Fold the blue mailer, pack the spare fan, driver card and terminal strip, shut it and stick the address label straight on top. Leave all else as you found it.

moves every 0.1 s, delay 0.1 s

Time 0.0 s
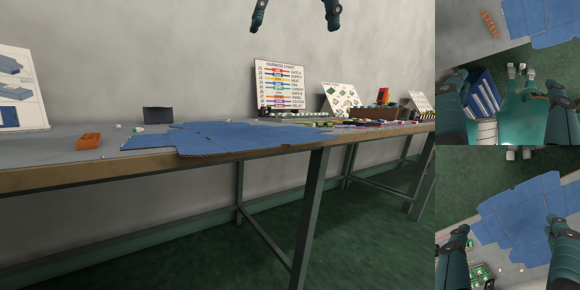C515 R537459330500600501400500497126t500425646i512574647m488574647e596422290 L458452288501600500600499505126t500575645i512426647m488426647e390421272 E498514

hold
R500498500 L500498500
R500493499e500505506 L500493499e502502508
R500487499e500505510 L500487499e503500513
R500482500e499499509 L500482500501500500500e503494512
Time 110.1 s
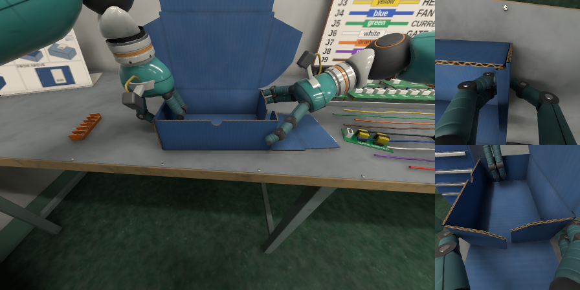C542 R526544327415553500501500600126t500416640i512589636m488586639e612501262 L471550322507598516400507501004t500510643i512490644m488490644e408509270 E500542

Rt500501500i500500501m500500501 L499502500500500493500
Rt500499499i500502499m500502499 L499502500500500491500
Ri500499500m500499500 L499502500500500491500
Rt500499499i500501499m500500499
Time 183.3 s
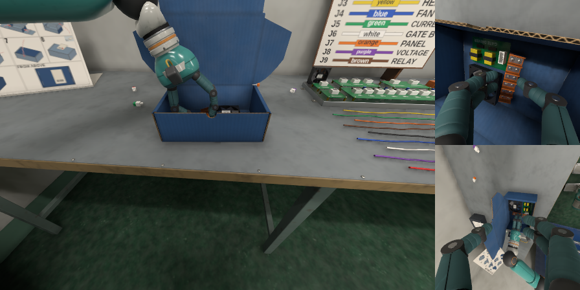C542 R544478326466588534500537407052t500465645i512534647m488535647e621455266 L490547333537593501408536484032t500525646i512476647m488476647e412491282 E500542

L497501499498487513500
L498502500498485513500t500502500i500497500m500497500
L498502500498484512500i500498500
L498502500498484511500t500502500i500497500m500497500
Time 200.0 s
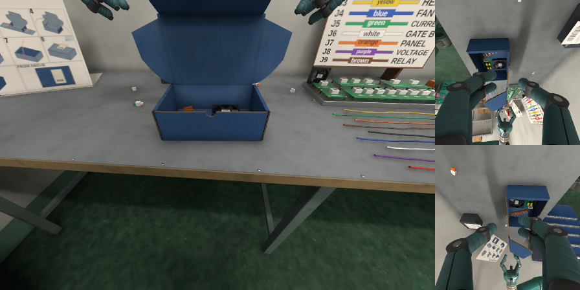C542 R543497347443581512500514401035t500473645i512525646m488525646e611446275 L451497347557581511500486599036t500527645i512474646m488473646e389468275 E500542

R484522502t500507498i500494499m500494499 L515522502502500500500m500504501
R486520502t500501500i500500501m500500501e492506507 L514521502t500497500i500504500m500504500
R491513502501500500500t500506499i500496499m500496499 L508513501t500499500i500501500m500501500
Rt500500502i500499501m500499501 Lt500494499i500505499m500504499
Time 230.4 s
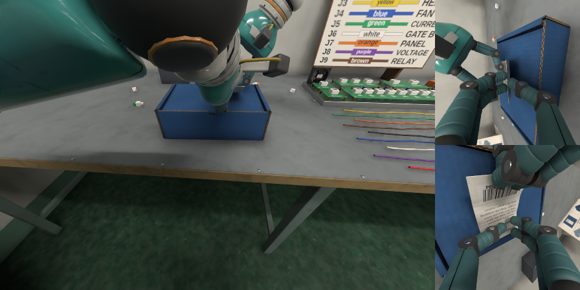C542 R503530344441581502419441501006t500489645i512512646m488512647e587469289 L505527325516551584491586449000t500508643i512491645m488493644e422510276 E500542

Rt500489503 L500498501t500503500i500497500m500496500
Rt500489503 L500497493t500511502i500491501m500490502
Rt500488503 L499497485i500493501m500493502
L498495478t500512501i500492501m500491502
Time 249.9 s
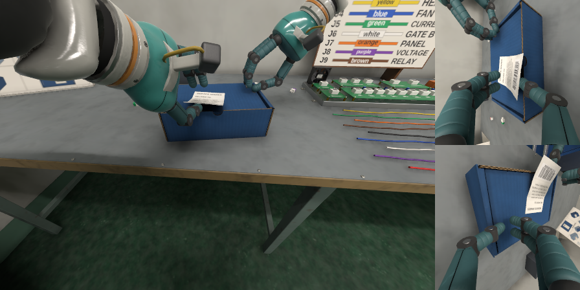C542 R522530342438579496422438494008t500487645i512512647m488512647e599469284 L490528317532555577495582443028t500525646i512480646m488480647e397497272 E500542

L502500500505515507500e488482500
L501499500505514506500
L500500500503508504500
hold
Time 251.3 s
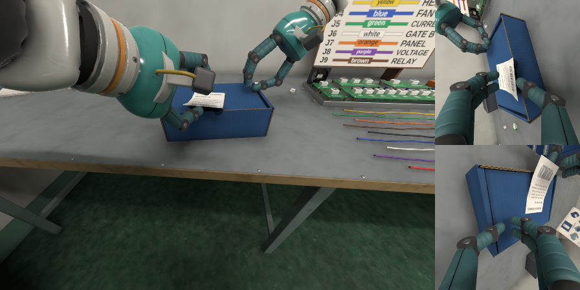C542 R522530342438579496422438494008t500487645i512512647m488512647e599469284 L492529314536555575477584450028t500523646i512478646m488478647e395493272 E500542

L503509495499492501500
L503511498499493500500
L502511499500495500500e510510501
L501507501500497500500
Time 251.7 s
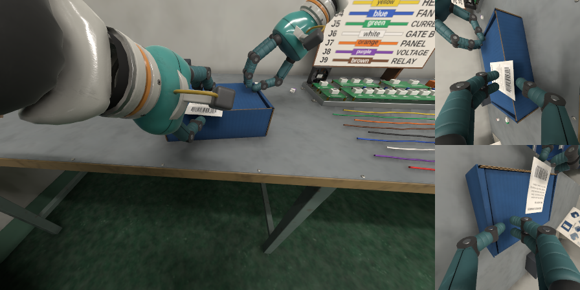C542 R522530342438579496422438494008t500487645i512512647m488512647e599469284 L493533312527556578482583447028t500523646i512478646m488478647e402500273 E500542

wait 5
Rt500493502
hold
hold
L500500503500498500500i500501500
L501500506500495500500t500499500i500500501
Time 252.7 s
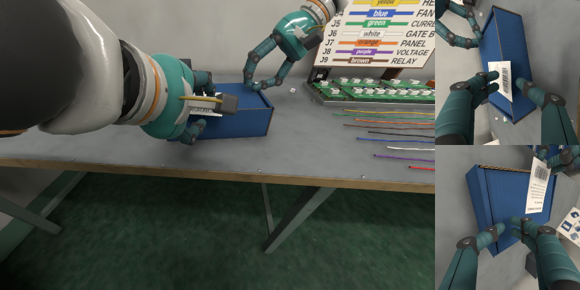C542 R522530342438579496422438494008t500487645i512512647m488512647e599469284 L493534312526556579483583447028t500523646i512478646m488478647e403501273 E500542

L501500508500494500500i500501500m500501500
L501499508500495500500t500497500i500503500m500503500
L500499505500497500500t500497499i500503499
Lt500497500i500503500m500503500
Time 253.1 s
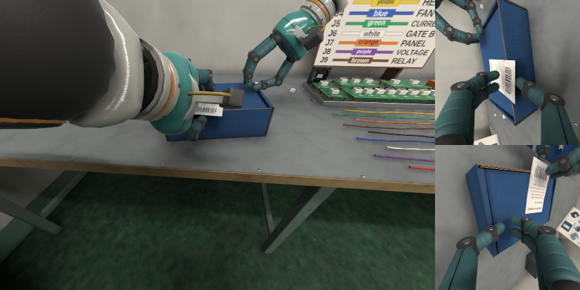C542 R522530342438579496422438494008t500487645i512512647m488512647e599469284 L493534315521556580487583446026t500522646i512479647m488479646e406502274 E500542

L499500499m500501500
L500499498t500495499i500504499m500503499
Rt500494503 Lt500495500i500505500m500505500
L500499499
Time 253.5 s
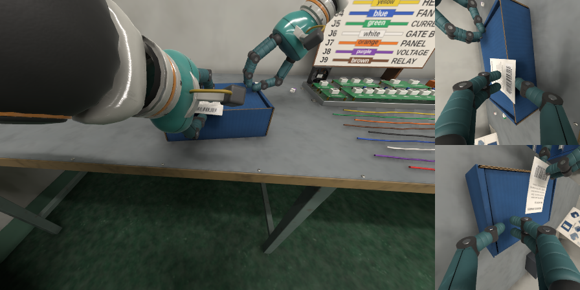C542 R522530342438579496422438494008t500487645i512512647m488512647e599469284 L493533315520556580487583445020t500519645i512482646m488482646e407502274 E500542

L499499499t500497501i500504501
L499499499t500496500i500504500m500504500
L500499498t500495500i500505500m500505500
L500498498t500495500i500506500
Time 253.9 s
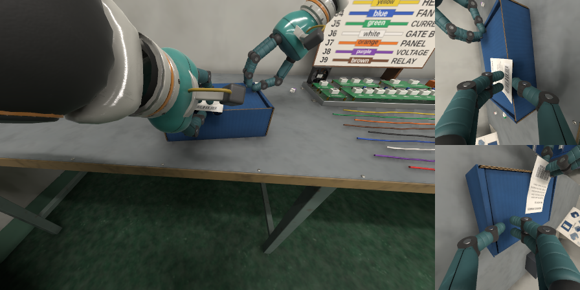C542 R522529342438579496422438494007t500488646i512512647m488512647e599469284 L493533314520556580487583445010t500514646i512487647m488486646e407502274 E500542

Lt500495500i500505500m500505500
Rt500493502 Lt500495500i500505500m500505500
Li500505500m500505500
Lt500498499i500502499m500501499
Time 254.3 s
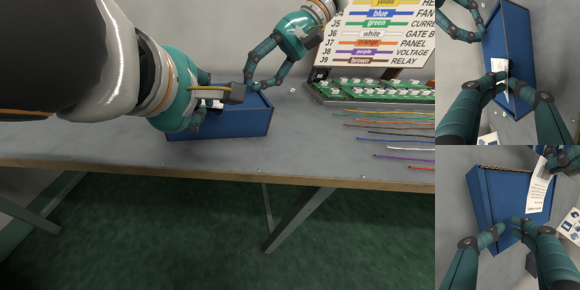C542 R522529342438579496422438494007t500488646i512512647m488512647e599469284 L493532313520556580487583445000t500508646i512492647m488492647e407502274 E500542

Lt500495497i500505497m500503498
Rt500493502 Lt500490495i500508496m500506497
Lt500489495i500509496m500507497
hold
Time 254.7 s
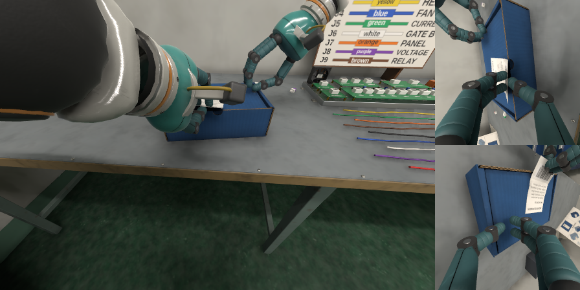C542 R522529342438579496422438494007t500487645i512512647m488512647e599469284 L493532314520556580487583446000t500508645i512492647m488493646e407502274 E500542

Lm500507497
hold
Li500509496
hold
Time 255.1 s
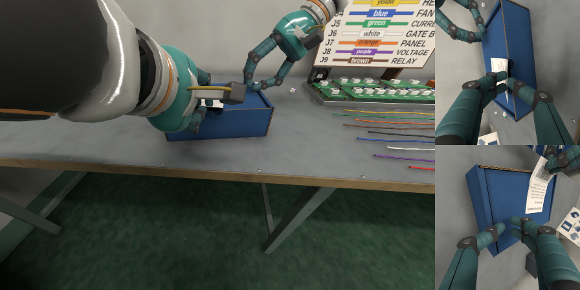C542 R522529342438579496422438494008t500487645i512512647m488512647e599469284 L493532314520556580487583446000t500506645i512492647m488493646e407502274 E500542

Rt500493502
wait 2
L500493503
L500485507
L500481509e502486508
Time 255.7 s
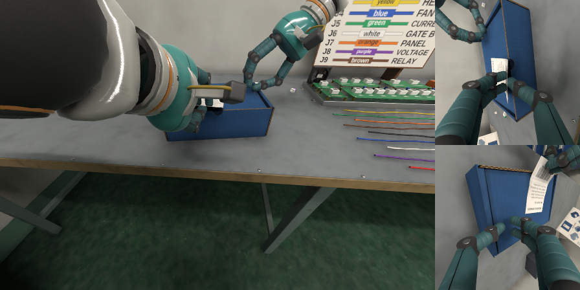C542 R522530342438579496422438494008t500487645i512512647m488512647e599469284 L493531314520556580487583445000t500506645i512493647m488493646e407502275 E500542

L500481511e502485509
L501481513e502486508
L502481514e502487507
L502482514e502487507
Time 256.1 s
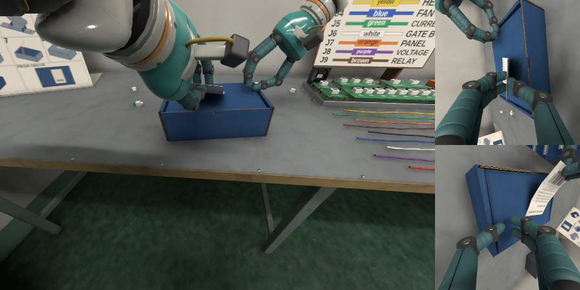C542 R522529342438579496422438494008t500487645i512512647m488512647e599469284 L493523319520556580487583445000t500506645i512493647m488493646e407496278 E500542

L501484514
L501486514
L501485515
L501487514
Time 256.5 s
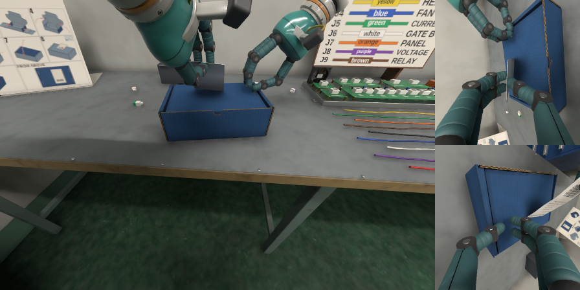C542 R522529342438579496422438494008t500487645i512512647m488512647e599469284 L493516325520556580487583445000t500506645i512493647m488493646e407491281 E500542

L501487512
L502487511
Rt500494503 L502489509
L501494506
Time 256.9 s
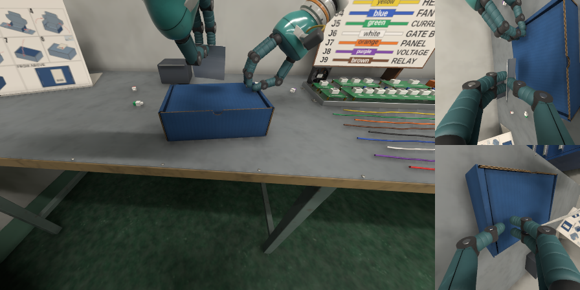C542 R522529342438579496422438494008t500487645i512512647m488512647e599469284 L494510330520556580487583445000t500506645i512493647m488493646e408487282 E500542

hold
hold
L500500500
hold
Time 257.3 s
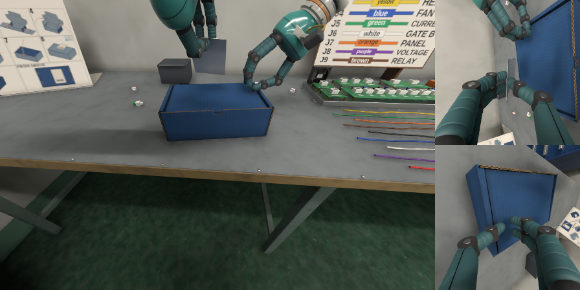C542 R522529342438579496422438494007t500488646i512512647m488512647e599469284 L494508331520556580487583445000t500506645i512493647m488493646e408486283 E500542

hold
Rt500493502
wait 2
R503492501500499500500 L510505502500494500500
R506483503500498499500 L519509503500488500500
R509479507500498496500t500499500 L522513500500488501500e541509510
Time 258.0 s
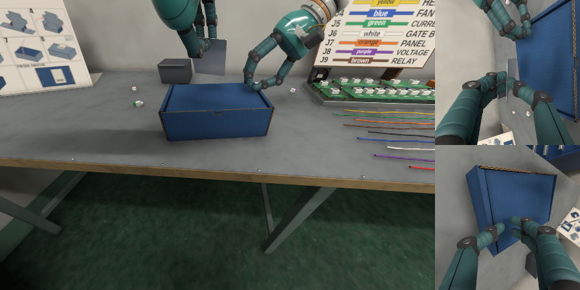C542 R522528342439579495421438494011t500484647i512512647m488512647e599468284 L496509332517556581489583445000t500506645i512493647m488493646e412487284 E500542

R510483508500499493500t500504499 L518516497500490501500
R505491505t500505498 L511520494501493500500
R502498502500500498500 L506523491
L504522491500499500500
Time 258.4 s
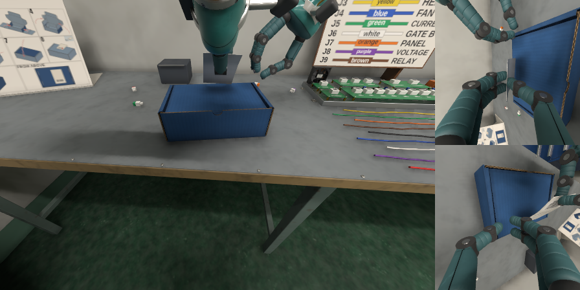C542 R526522344444583495418444492010t500485646i512512647m488512647e598463285 L503516331505556583497583444000t500506645i512493647m488493646e426492286 E500542

R500500500 L503519491
L501518492e500508496
L500517494e499506497
L500515496
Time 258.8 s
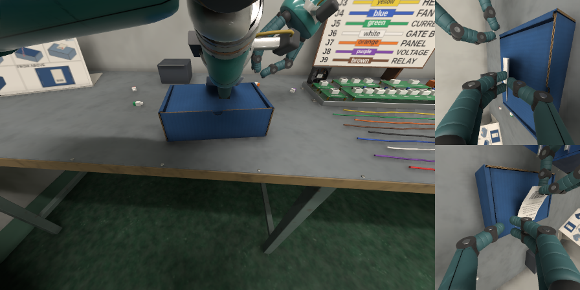C542 R526522345444583495418444492009t500486645i512512647m488512647e598463285 L504524327504556583498583444000t500506645i512493647m488493646e427497284 E500542

L500513496
L501507498
hold
L500500500
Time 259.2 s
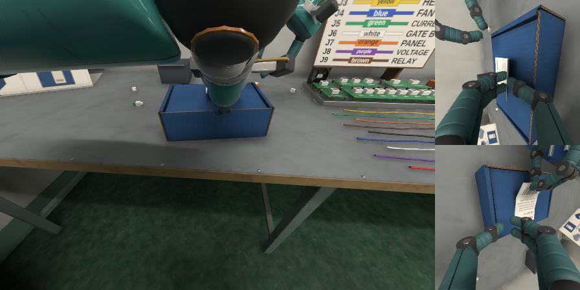C542 R526522345444583495418444492009t500486645i512512647m488512647e598463285 L504529325504556583498583444000t500506645i512493647m488493646e427500283 E500542

hold
hold
hold
hold
R485501500500500499500 L500500500500499500500
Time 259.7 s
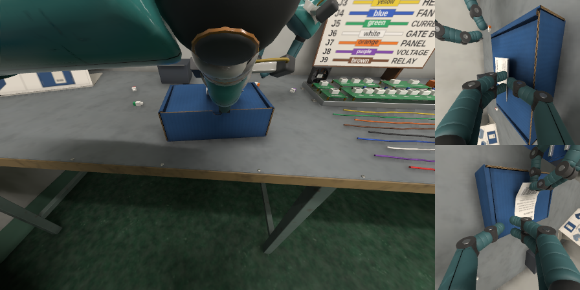C542 R526522345444583495418444492009t500486645i512512647m488512647e598463285 L504529325504556583497583444000t500506645i512493647m488493646e427500283 E500542

R470502501500500497500 L501500501
R463503501500500496500e473496512 L501501501500498500500
R465503501501500497500e473495511 L501500501
R468503501501500497500e474497509
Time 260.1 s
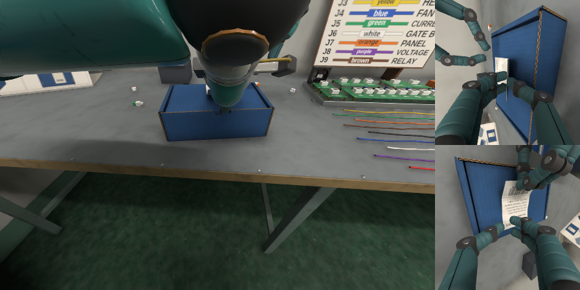C542 R514523345448585495415447492009t500486645i512512647m488512647e590463288 L504530326502556583499583444000t500506645i512493647m488493646e428500283 E500542

R471505500500500497500e475500508
R476509500e480504506
R482511500
R491512500
